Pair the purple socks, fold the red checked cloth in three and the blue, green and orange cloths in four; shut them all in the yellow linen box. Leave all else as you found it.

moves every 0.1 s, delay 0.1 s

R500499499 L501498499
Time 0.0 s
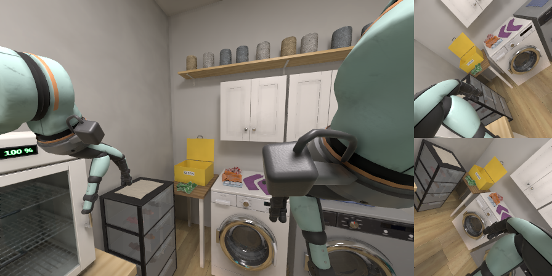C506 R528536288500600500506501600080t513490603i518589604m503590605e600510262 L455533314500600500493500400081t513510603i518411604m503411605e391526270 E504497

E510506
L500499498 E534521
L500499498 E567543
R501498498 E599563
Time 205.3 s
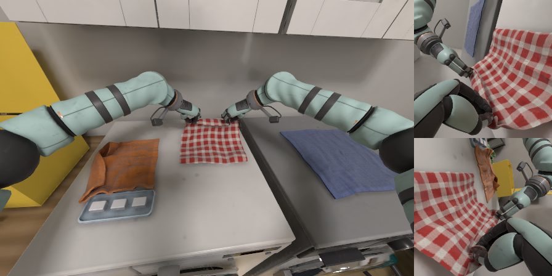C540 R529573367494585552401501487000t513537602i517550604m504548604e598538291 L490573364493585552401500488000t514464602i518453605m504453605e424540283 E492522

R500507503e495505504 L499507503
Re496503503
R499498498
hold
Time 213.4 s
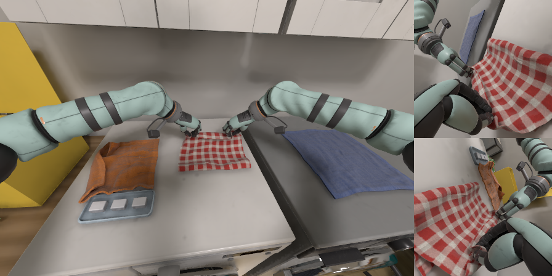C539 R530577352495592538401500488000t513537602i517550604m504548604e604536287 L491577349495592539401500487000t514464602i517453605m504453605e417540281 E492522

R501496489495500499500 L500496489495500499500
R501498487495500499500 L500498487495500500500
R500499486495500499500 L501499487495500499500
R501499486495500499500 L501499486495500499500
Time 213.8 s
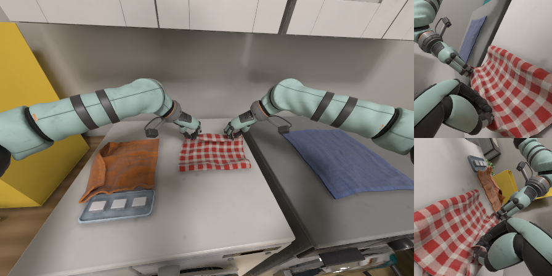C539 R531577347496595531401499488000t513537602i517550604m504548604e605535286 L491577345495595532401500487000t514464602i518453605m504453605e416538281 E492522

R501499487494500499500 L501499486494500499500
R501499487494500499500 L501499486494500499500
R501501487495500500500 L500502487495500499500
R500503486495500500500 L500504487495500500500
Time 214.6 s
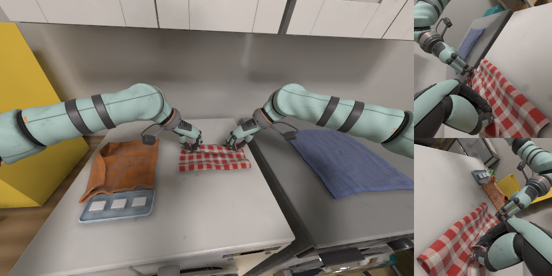C539 R532580336498599516401499488000t513537602i517550604m504548604e608534284 L492580333497599516401500487000t514464602i518453605m504453605e413539279 E492522

R500505489495499499500 L500506489495501499500
R500507490495499499500 L500507490495500499500
R500508491495500499500 L500508491494500499500
R501507491495500500500 L500507491495500500500
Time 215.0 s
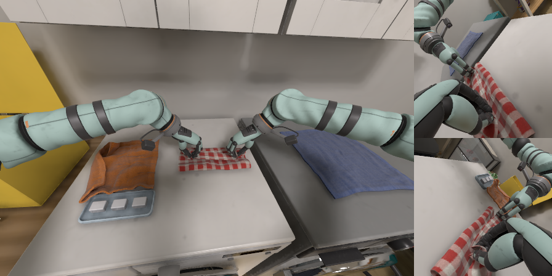C539 R532583331499600508401500487000t513537602i517550604m504548604e608535283 L493583329499600508401500487000t514464602i517453605m504453605e412540279 E492522

R501507491494500500500 L501507491495500500500
R500507491495500499500 L501507491495500499500
R500504494497500499500 L500504494497500499500
Re497498502
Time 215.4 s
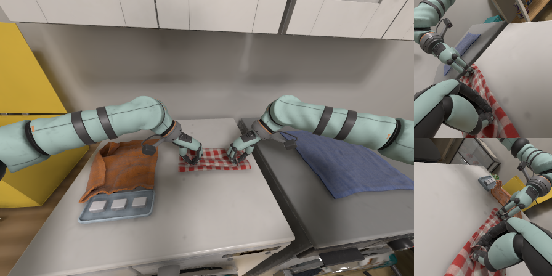C539 R532587328500600500401500488000t513537602i517550604m504548604e608537283 L493587325500600500401500487000t514464602i517453605m504453605e412542279 E492522

hold
hold
R499501498 L499502498
R499504498 L499504497
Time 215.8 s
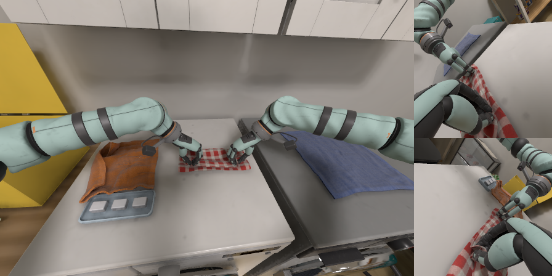C539 R532587328500600500401499488000t513537602i517550604m504548604e608536284 L493587325500600500401500487000t514464602i517453605m504453605e412543280 E492522

R500505497 L499505497
R500504497 L499505497
R500504497 L500505497
R500504497501500499500 L500504497
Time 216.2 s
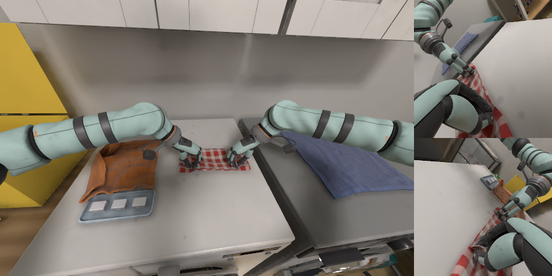C539 R532590327499600500401499488000t513537602i517550604m504548604e609537283 L493590324500600500401500487000t514464602i518452605m504453605e412544279 E492522

R500502498 L499502497t500492497i500509497
Lm500502499
Rt500504499i500493499m500499500 Lt500496499i500506498m500501499
Rt500495501i501499500m500502501 Lt499503501i499500500m500498500
R500499499t499490502i501502501m500504501 L499499499t499508502i499495500m500495501
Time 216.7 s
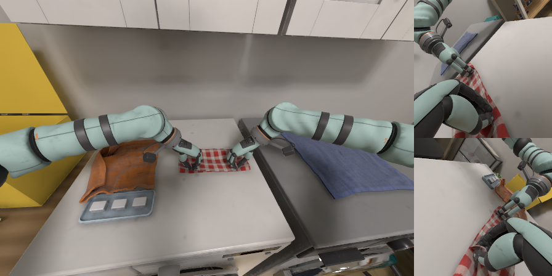C539 R533591327500600500401500488000t513537602i517550604m504548604e609537283 L493592324500600500401500487000t514465603i518453605m504453605e411545279 E492522

R501499499t499489502 L498499499t499508502
R502499499t499489502i500505501m500505501 L497498499t499509501i500492500m499494500
R502499499t500495501m500503501 Li500495501m499497501
R502498499t500495500i500506500m500504500 L498499498t500506500i500495500m500495500
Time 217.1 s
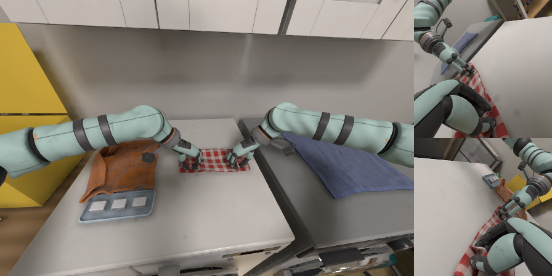C539 R533591327500600500401500488013t512527604i518552605m504552605e609538283 L492592324500600500401500487012t513472604i517448605m504448605e411545279 E492522

R502499499t500499500m500502500 L497499498t500503500i500498500m500497500
R502499499t500495500i500507500m500505500 Lt500504500i500496500m500495500
R502498499t500498500m500503500 L498499499
Rt501494500i500508500m499506500 L497499499t500505500i500496500m500496500
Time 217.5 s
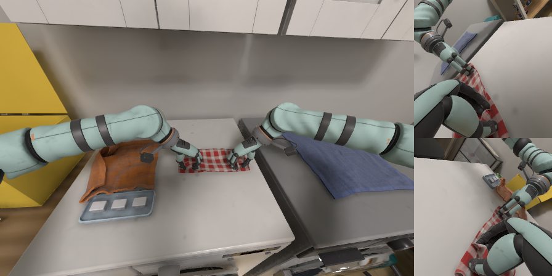C539 R534591327500600500401500488021t512523605i518557605m504556605e610538283 L491592324500600500401500487021t513477604i517443605m503444605e410545279 E492522

R502499500t501497500i500505500m500503500 L497499499e500499500
R502499500t500495500i501507500m500504500 L497499498t500504500i500495500m500495500e500498500
R502499499 L497498498
R502499499t500493500i500506500m500505500 L497498499t500505500i500494500m500494500
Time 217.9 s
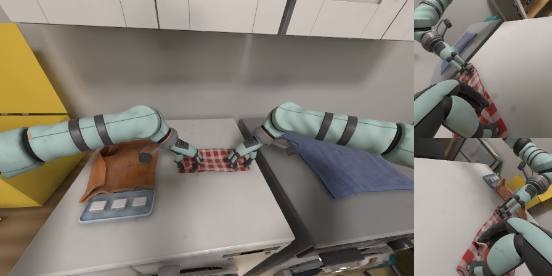C539 R535591327500600500401500488030t513519604i518564605m504561605e610538282 L490592324500600500401500487029t512481604i517439605m503439605e409544278 E492522

R502498499t500494500i500503500 L498499499
R502499499t500492500i500504500m500505500 L498499499t500504500
R501499499t500495500 L498498498t500503500m500498500
R501498499i500502500m500504500 L497498498t500503500i500498500m500497500
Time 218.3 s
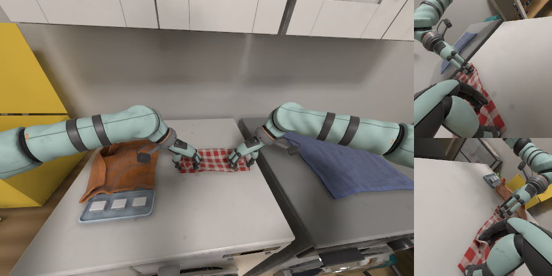C539 R536591327500600500401500488042t513513604i518569605m504565605e611538282 L490592324500600500401500487039t512486604i518434605m503434605e409544278 E492522

R502499499m500504500 L497499499m500498500
R501499499i500499500m500502500
R500498499 L499498499
R500493499i500497500 L499493499
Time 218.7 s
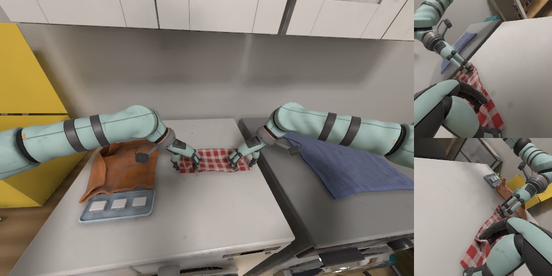C539 R537591327500600500401500488048t512510604i518571605m504569605e611538281 L489592323500600500401500487043t512488604i518432605m503432605e408544277 E492522

R500488499 L500488499
R499485499m500499500 L500486498
R500485499 L499485498
R500486499 L499486498
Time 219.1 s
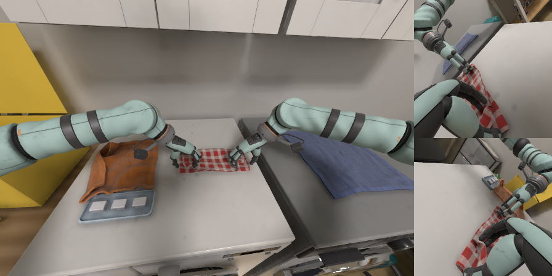C539 R537588327500600500401500488046t513510604i518568605m504569605e611536281 L489588323500600500401500487044t512488604i518432605m503432605e408542277 E492522

R500486499 L499486499
R500486499 L499486499
R500487498 L499487499
R499491498 L500491499
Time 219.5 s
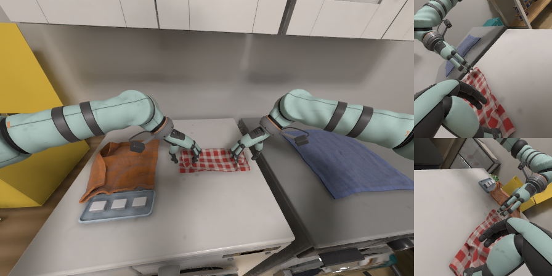C539 R537582327500600500401500488046t513510604i518568605m504568605e611534281 L488582323500600500401500487044t512488604i518432605m503432605e408540277 E492522

hold
hold
hold
hold
R499499506t500501500 L500499506t501499500
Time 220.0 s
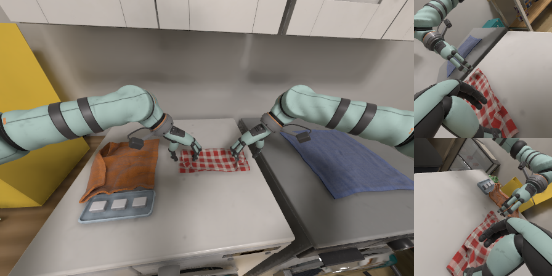C539 R537580327500600500401500488046t513510604i518568605m504568605e611533280 L489580323500600500401500487044t512488604i518432605m503432605e408539277 E492522

R498500513t500505500i500497500m500499500 L500500513i500502500m500502500
R497501516t500502500i500498500m500498500 L500501516t501495500i500503500m500501500
R497501516t500504500i500497500e487501511 L501501517t500499500i500502500m500502500
R497501515500500500500t501509499i500494500m500496500 L501501516t500497500i500502500m500501500
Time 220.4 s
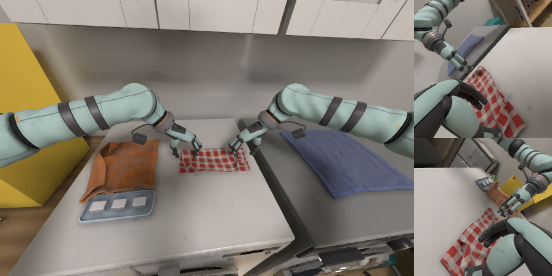C539 R537581332500600500401500488042t513512604i518566605m504568605e608535283 L489581328500600500401500487041t513487604i518434605m503433605e412540279 E492522

R497500514t500501500i499500500m500500501 L501500515t500493499i500505500m500503500
R497500515t500504500i500497500m500498500 L501500516t499500500i500501500m500500501
R497501515t500497500i500501500 L500501516t500495500i500504500m500502500
R498504513e488513510 L499504513t500503501i500499500m500501500
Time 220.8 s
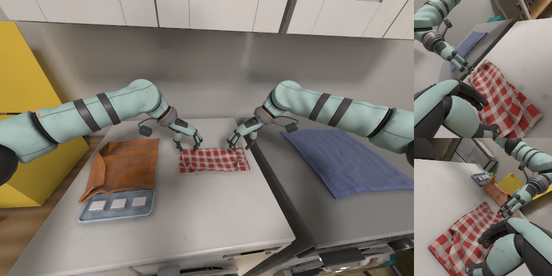C540 R536581339500600500401500487036t513516604i518564605m504566606e603535287 L490581336500600500401500487033t513482604i518437605m503435605e417542281 E492522

R498507510t500498500e490516509 L499507510i500499500
R498508509e490517509 L498509510
R498508509e490514507 L498508509t500502500
R498504505e492509505 L499504505
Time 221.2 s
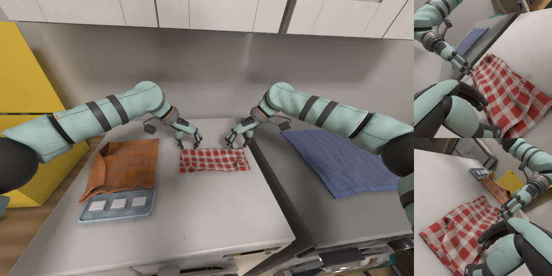C540 R535585345500600500401500487037t513515604i518564605m504564605e599540291 L489585342500600500401500487036t513484605i518436605m503436605e422544283 E492522

hold
R500499498
hold
hold
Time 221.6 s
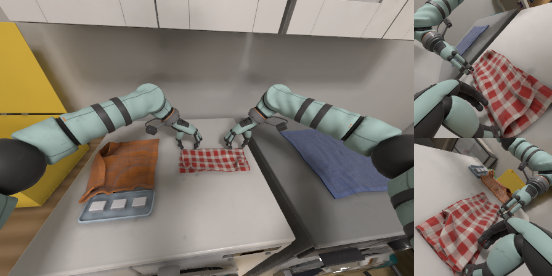C539 R535586346500600500401500487037t513515604i518564605m504564605e598543291 L489586344500600500401500487037t513485605i518436605m503436605e423545284 E492522

R499499496 L500499497500501499500
R498500493i500501500 L500499494i500499500
R498500491 L501499493500500500500
R499500492 L501500494
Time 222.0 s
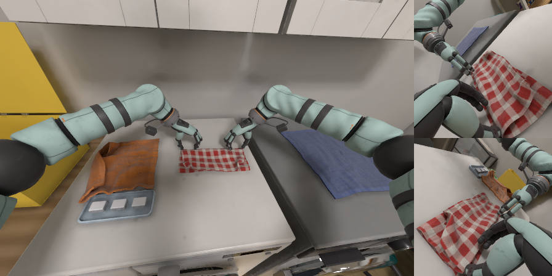C540 R534587345500600500401500488037t513514604i518564605m504564605e599543291 L489587343501600500401501488037t513485605i518436605m503436605e422546283 E492522

R500504495 L500504496t500501500
R500507498 L499508498
R499505499 L500505498
L500501498
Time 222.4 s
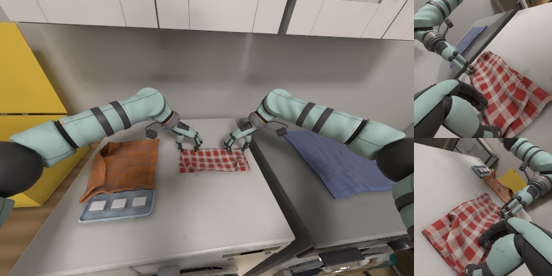C539 R534589344500600500401500488037t513514604i518565605m504564605e600544290 L490589342500600500401500488038t513486605i518435605m503436605e421547283 E492522

hold
hold
hold
hold
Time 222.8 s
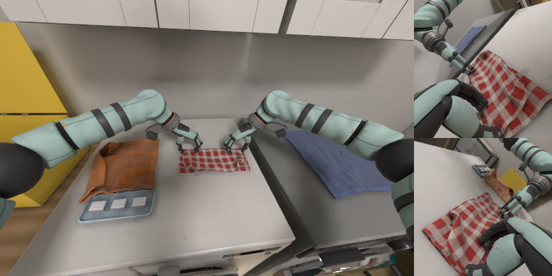C539 R534590343500600500401500488037t513514604i518565605m504564605e600544290 L490590341500600500401500488038t513486605i518435605m503436605e421547283 E492522

R499501498 L499501499
R499506498 L499506499
R500507499 L500508498
R500504499 L500506498
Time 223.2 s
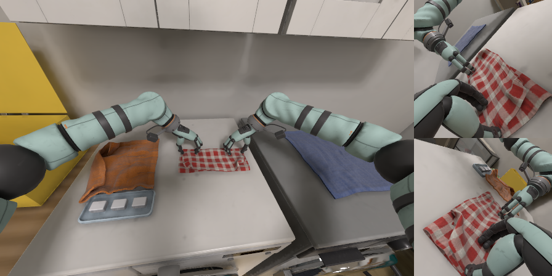C539 R534591343500600500401500488037t513514604i518565605m504564605e600545290 L490591342500600500401500488038t512486605i518435605m503436605e421548283 E492522

R500505499 L499505499
R500504500m500501500 Lm500499500
Rt501500500 L499504500t503499500
R500503500t501500501m500501501 L499503500
hold
